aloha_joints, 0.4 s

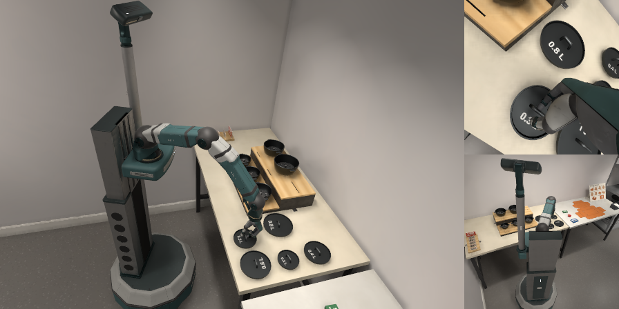R joints 19 67 73 38 -38, 581 -190 32, -54 -20 -81, 78 25 -58, 8, tips 15 30 124, 16 63 125, 6 44 74. Torso joints 753. Base. Camera 538 -1120 1151, -5 82 -57, 99 11 7
[0.333, 1.166, 1.281, 0.661, -0.660, 0.09, 0.015, 0.030, 0.124, 0.016, 0.063, 0.125, 0.006, 0.044, 0.074, 0.753, 0.000, 0.000, 0.000]

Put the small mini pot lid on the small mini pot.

[0.334, 1.166, 1.281, 0.661, -0.661, 0.01, 0.015, 0.036, 0.124, 0.016, 0.058, 0.125, 0.006, 0.043, 0.075, 0.753, 0.000, 0.000, 0.000]
